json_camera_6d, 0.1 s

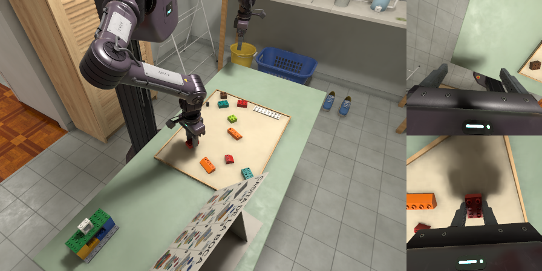R -45 23 1003, -1 68 74, -61 -59 53, 31. L 196 -487 1287, -2 68 74, -22 72 -66, 110. Base. Camera 795, 1 -68 -74
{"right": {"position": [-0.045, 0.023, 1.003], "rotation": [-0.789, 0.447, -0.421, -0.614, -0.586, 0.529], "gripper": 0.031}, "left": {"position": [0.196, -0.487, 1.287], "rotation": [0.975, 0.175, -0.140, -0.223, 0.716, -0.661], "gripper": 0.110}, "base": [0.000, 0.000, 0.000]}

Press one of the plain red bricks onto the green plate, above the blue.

{"right": {"position": [-0.062, 0.024, 0.970], "rotation": [-0.784, 0.450, -0.428, -0.621, -0.583, 0.524], "gripper": 0.000}, "left": {"position": [0.196, -0.487, 1.287], "rotation": [0.975, 0.174, -0.140, -0.223, 0.716, -0.662], "gripper": 0.110}, "base": [0.000, 0.000, 0.000]}
